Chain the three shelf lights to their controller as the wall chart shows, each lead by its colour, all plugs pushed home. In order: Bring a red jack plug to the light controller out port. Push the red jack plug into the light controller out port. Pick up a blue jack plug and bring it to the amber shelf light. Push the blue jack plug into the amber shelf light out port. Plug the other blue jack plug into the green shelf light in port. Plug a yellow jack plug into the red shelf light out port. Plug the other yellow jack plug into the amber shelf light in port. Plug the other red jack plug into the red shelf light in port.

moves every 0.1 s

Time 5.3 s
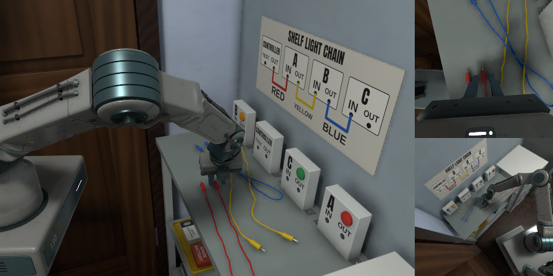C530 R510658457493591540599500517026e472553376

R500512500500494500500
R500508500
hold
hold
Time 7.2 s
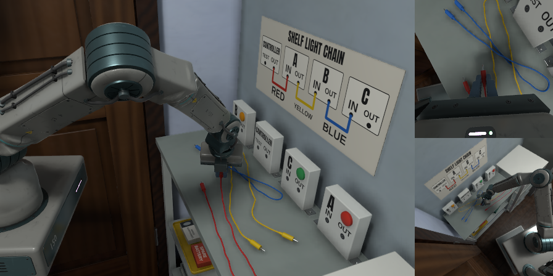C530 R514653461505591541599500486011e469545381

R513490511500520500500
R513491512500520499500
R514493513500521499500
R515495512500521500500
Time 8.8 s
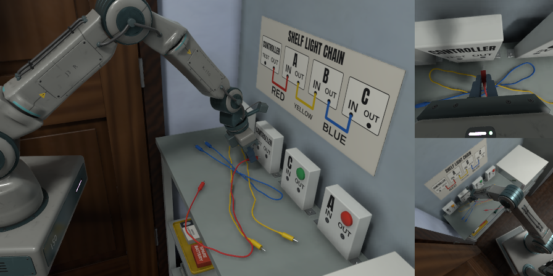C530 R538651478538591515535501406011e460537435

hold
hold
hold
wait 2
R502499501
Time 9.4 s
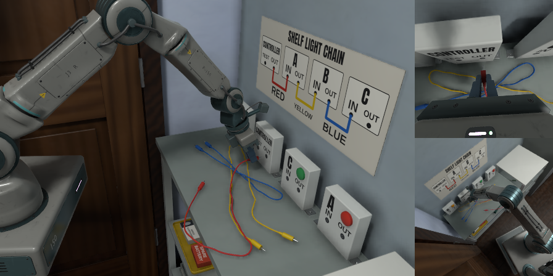C530 R538651478538591515534501406011e460538436

R505499502
R507499502
R506500502
R505500502
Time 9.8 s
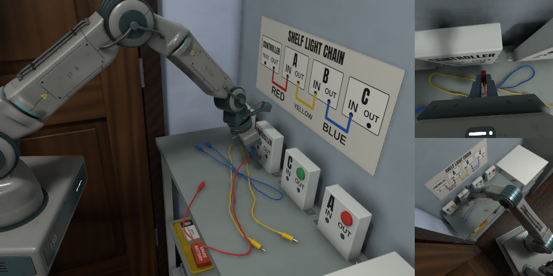C530 R540651478538591515534501406011e461539436

R505500502
R506499502500500499500
R506499502
R506498502501500499500
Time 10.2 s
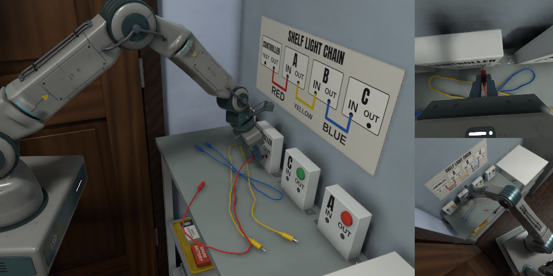C530 R542651479538591514534500406011e462541436

R507498503
R507498503501500498500
hold
hold
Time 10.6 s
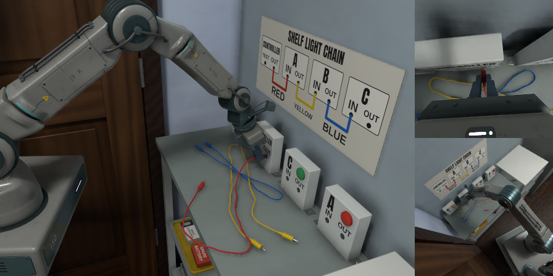C530 R543651479538591514534501406011e463541436

hold
hold
R508498503
R512497505501499498500
R516497506502499497500
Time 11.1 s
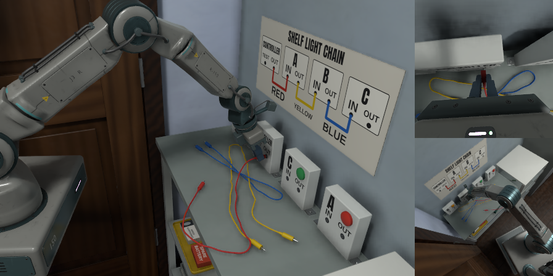C530 R544651480537592514535500406011e463542436

R519496507502500495500
R519496508
R518495507
R518495507503500494500
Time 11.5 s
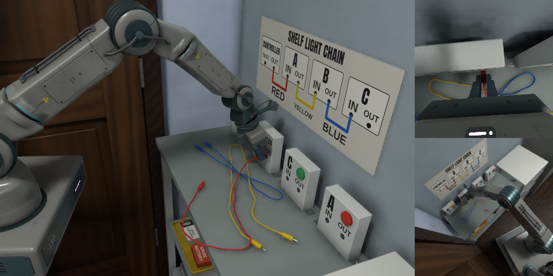C530 R545651480537592513534500406011e464544436

hold
hold
R516495507
R512496505503499495500
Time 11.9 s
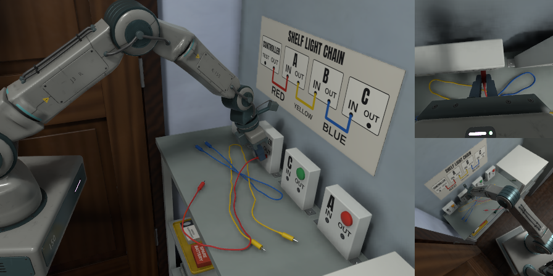C530 R545651480537592514534500406011e464544436

R507497503502499497500
R502498501501500498500
R499499500501500499500
R498499499
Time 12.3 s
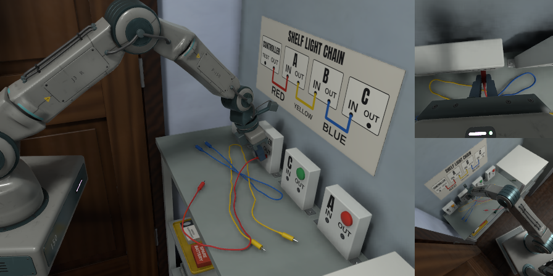C530 R545651480538591515535501406011e464542436

hold
hold
hold
hold
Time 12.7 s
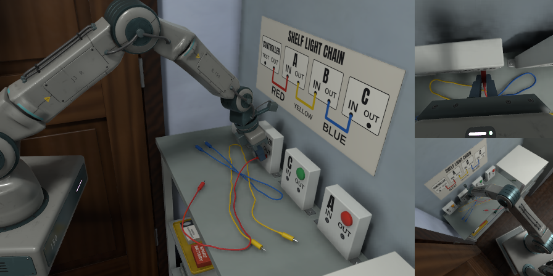C530 R545651480538591515535501406011e464542436

R498499499499500500516
hold
R499499500
hold
hold
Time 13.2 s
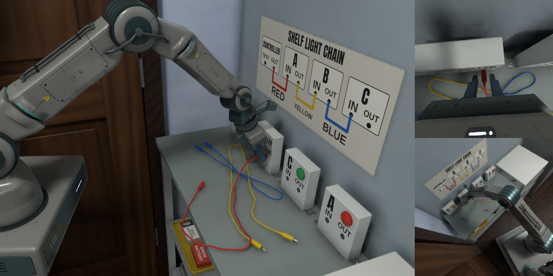C530 R544651480538591515535500406027e463542436

hold
R499499499
R497496499
R493491499500497500500
R488487500500492500500
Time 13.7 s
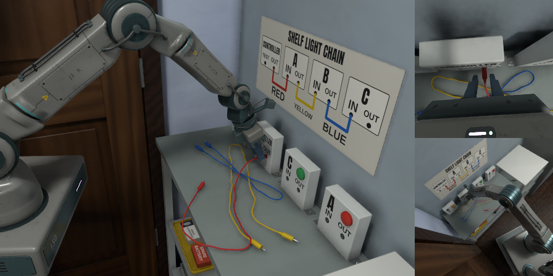C530 R542649480538591516537500407027e462540435

R484485502500487500500
R481486505500483500500
R480489510500481500500
R479493514500481500500
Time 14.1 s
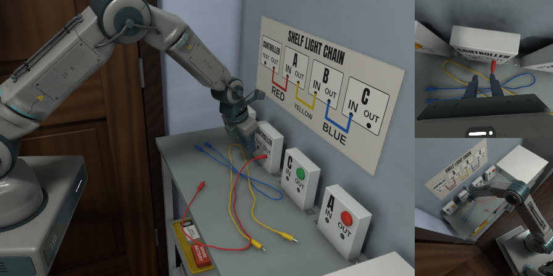C530 R536644482534591523556500417027e461535428

R480495516500481501500
R480498517500480501500
R482499518500480500500
R482500519501481500500
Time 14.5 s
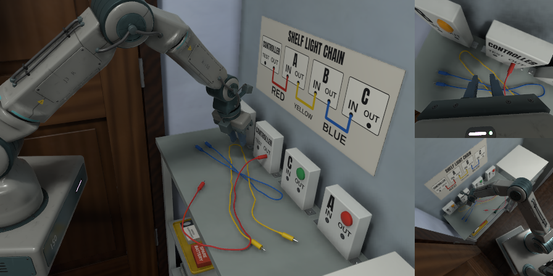C530 R527642490525591532579500438027e462535422

R481499519501481500500
R482500519500481500500
R482501520500481500500
R483502520500481501500
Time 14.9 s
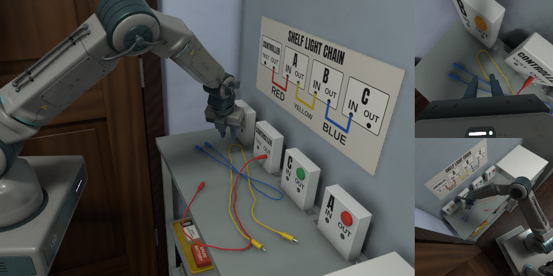C530 R520643497517591537591500458027e465538419

R483502519500481501500
R483502519500481500500
R482503520500481500500
R483504519500481500500
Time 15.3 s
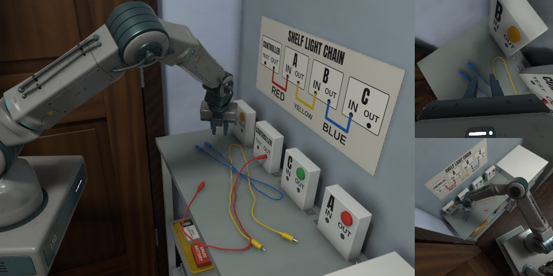C530 R512644507505591540599500488027e469543419

R483505519500480500500
R483506519501480500500
R483508517501481500500e512521503
R486509514500483500500
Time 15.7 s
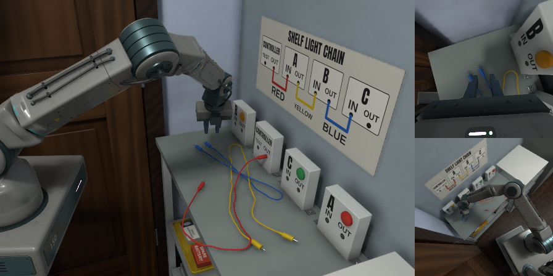C530 R506647514493591541599500516027e474551420

R490509510500486500500
R494507506500490500500
R498505502500494500500
hold
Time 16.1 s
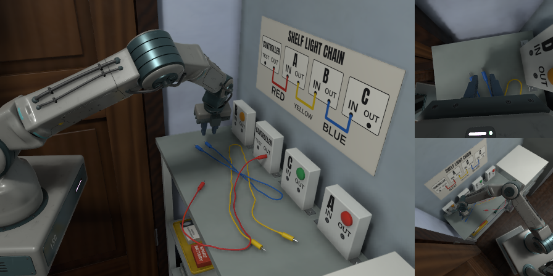C530 R504649516488591539596500529027e476556422

hold
hold
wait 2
R500505500500496500500
R500511500500492500500
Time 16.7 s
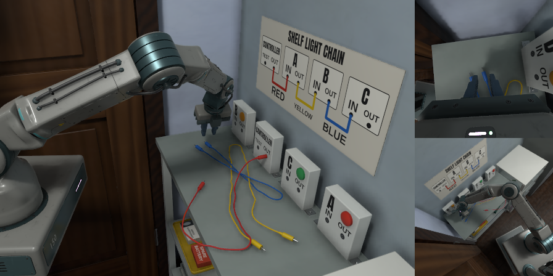C530 R504650516488591539595500530027e477557422

R501519500500488500500
R501522500500485500500
R501522500500485500500
R500518500500489500500
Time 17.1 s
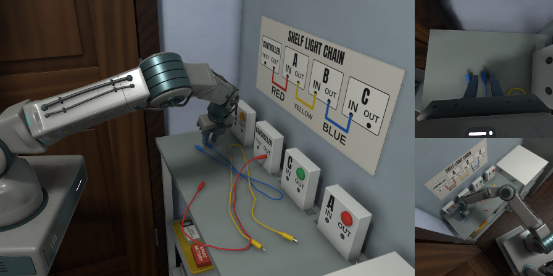C530 R504659516480591535587500550027e480567423

R500513500500494500500
R500507500
R500504500
hold
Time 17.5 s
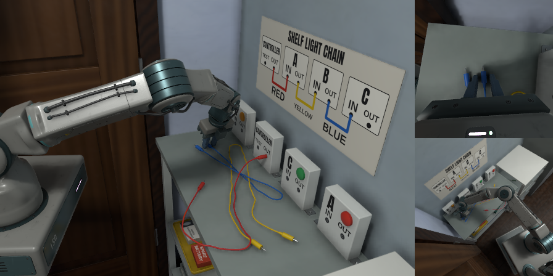C530 R504662516478591535585500553027e481571425

hold
R500500500500500500474
hold
hold
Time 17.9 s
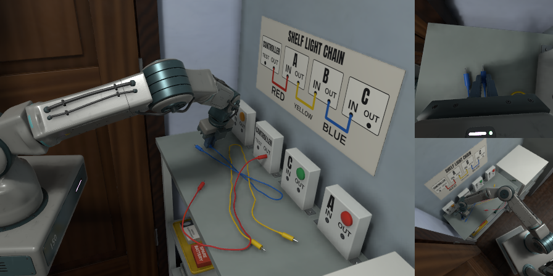C530 R504662516479591535585500553011e481571425

hold
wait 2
R500498499500501500500
R500497500500503500500
R501494500500508500500
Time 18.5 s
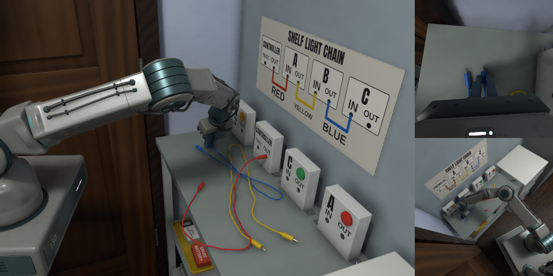C530 R504662516479591535586500551011e481570424

R501492500500512500500
R501490499500516500500
R501489500500518500500
R502489501500519500500
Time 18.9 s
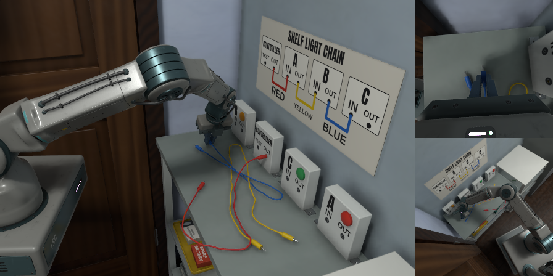C530 R505658516487591539595500532011e479563423

R502490501500519500500
R503490500500519500500
R504490500500519500500
R505490501500519500500
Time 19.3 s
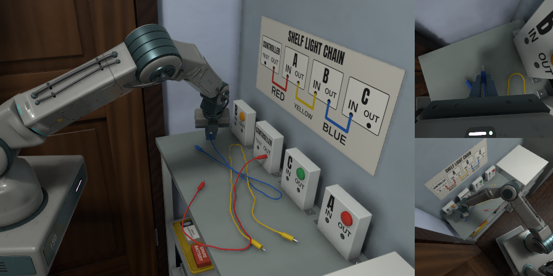C530 R506654517498591541600500505011e474553425

R506491501500520500500
R506492501500519500500
R507493501500519500500
R508494502500519500500
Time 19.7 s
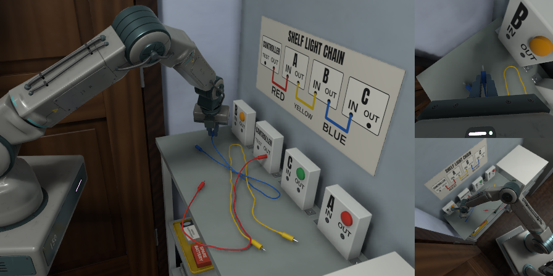C530 R509651517509591540597501477011e468546430

R509495502500519500500
R509497502500519499500
R510499502500520499500
R510500502500519500500
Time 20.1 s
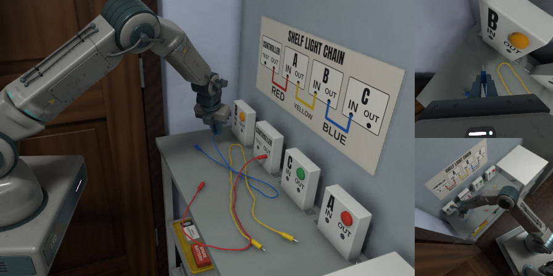C530 R512649518520591536587500451011e462542439

R510500502500519500500
R510501502500519500500
R510502503500519500500
R510503503499520500500
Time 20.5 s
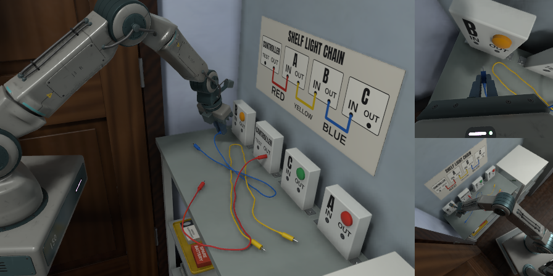C530 R517650519528591530571501430011e456541448

R510503502499520500500
R509501503500519499500
R509501503500518499500
R508502503500517500500
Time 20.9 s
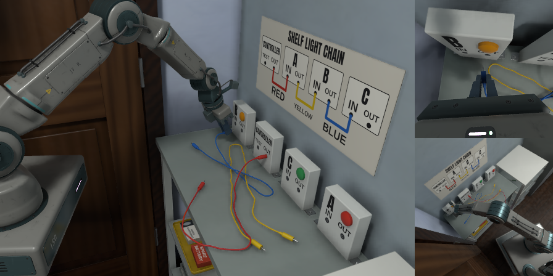C530 R521651520536591521549500413011e450544458

R507501503500515500500
R506501502500510500500
R503500501500505500500
R502500500500502500500
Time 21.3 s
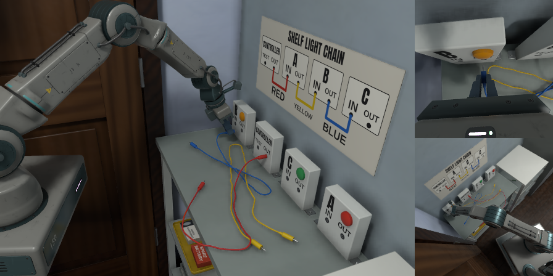C530 R523651521538591515535500406011e448547463

hold
hold
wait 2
R502500499
R504500499
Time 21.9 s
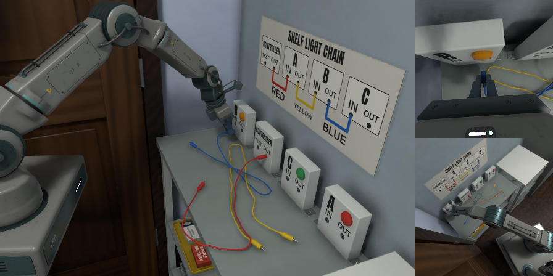C530 R524651521538591515535501406011e448547463

R506500500
R506499501
R505500501
R505500501
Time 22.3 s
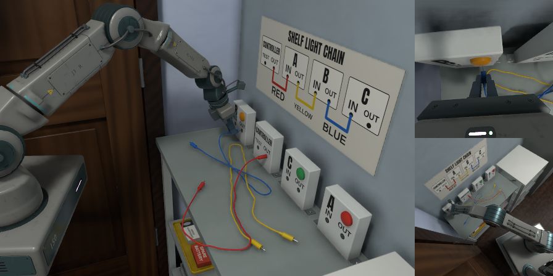C530 R526651521538591515535501406011e450548462

R506499502501500499500
R508499503
R510498503501500498500
R512498504
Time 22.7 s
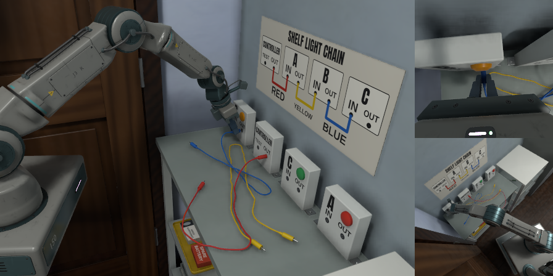C530 R528651522539591515535501406011e451550462

R515497505
R517496506501500497500
R519496507502500496500
R518496508503500495500
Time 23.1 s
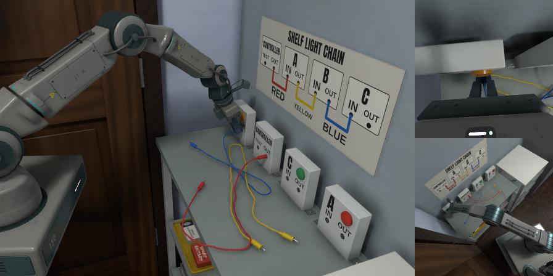C530 R530651522538592514534500406011e453553463

R518495507
hold
hold
R516496506
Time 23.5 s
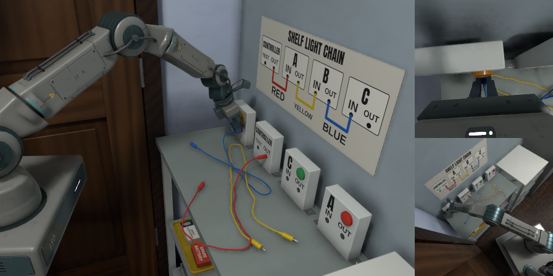C530 R530651522538592514534500406011e453553463

R511497504503500496500
R506498502502500497500
R502499500501500498500
R498500499501499499500e500496497
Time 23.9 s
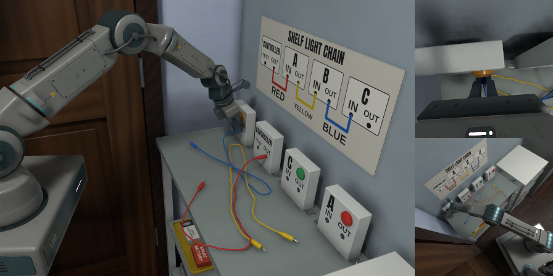C530 R530651522538591515534501406011e452552463

R498500498e501497497
R498500498500500500500e501499498
R498500498
hold
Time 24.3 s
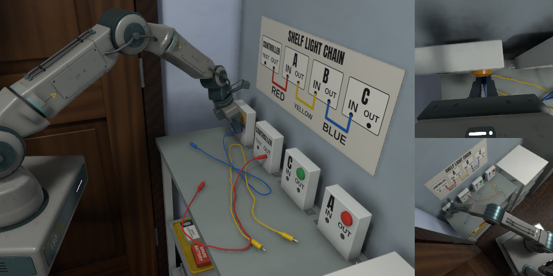C530 R530651522539591516535501406011e453551461

R498500499
hold
hold
R497500499499500501516
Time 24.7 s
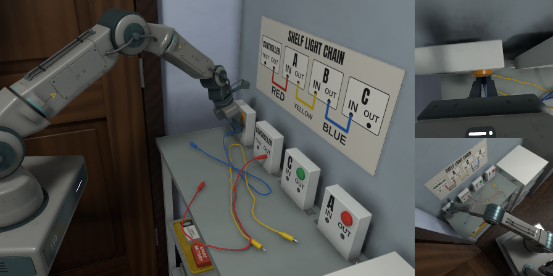C530 R530651522539591515535501406011e453552462

hold
R499500499
R501500499500500500500
hold
